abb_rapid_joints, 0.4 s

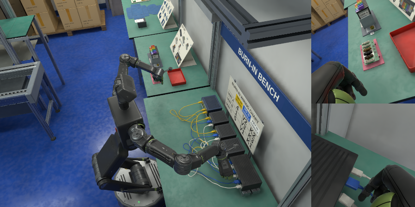R joints 103 65 -121 86 -121 84 -43, 497 -541 88, 24 -6 -97, -25 -97 -1, 4, tips 15 33 124, 16 60 125, 6 44 75, -10 40 66, -21 39 59. L joints 125 64 -129 118 -111 101 -38, 427 404 171, 17 1 -99, 1 -100 0, 9, tips 15 -30 124, 15 -64 125, 6 -43 74, -10 -41 66, -21 -39 60. Torso joints 386. Base. Camera -103 -1103 1498, 21 68 -70, 93 -37 -8
T_ROB_R: MoveAbsJ [103.1,64.5,-121.3,86.5,-120.6,84.3,-43.2], vmax, fine, tool0;
T_ROB_R: g_MoveTo 3.6;
T_ROB_R: Set_thumb [14.8,33.2,124.3];
T_ROB_R: Set_index [15.9,59.9,125.1];
T_ROB_R: Set_middle [6.2,43.8,74.6];
T_ROB_R: Set_ring [-9.9,39.7,66.4];
T_ROB_R: Set_little [-21.4,39.5,59.3];
T_ROB_L: MoveAbsJ [125.0,64.4,-128.7,118.2,-111.0,100.6,-38.1], vmax, fine, tool0;
T_ROB_L: g_MoveTo 9.0;
T_ROB_L: Set_thumb [15.0,-29.8,124.4];
T_ROB_L: Set_index [15.3,-64.4,125.3];
T_ROB_L: Set_middle [5.8,-43.1,73.7];
T_ROB_L: Set_ring [-10.3,-40.7,66.4];
T_ROB_L: Set_little [-21.0,-39.1,59.8];
Set_torso [385.6];
Set_base [0.0,0.0,0.0];

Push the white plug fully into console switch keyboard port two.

T_ROB_R: MoveAbsJ [101.8,64.2,-121.5,86.0,-120.9,83.2,-42.4], vmax, fine, tool0;
T_ROB_R: g_MoveTo 3.9;
T_ROB_R: Set_thumb [15.6,33.0,124.2];
T_ROB_R: Set_index [15.9,59.9,124.9];
T_ROB_R: Set_middle [6.2,43.7,74.6];
T_ROB_R: Set_ring [-9.9,39.7,66.5];
T_ROB_R: Set_little [-21.2,39.5,59.4];
T_ROB_L: g_MoveTo 8.5;
T_ROB_L: Set_thumb [14.8,-29.6,124.5];
T_ROB_L: Set_index [15.1,-64.2,125.2];
T_ROB_L: Set_middle [5.7,-43.2,73.8];
T_ROB_L: Set_little [-20.7,-39.1,60.0];
Set_base [0.2,0.0,0.0];
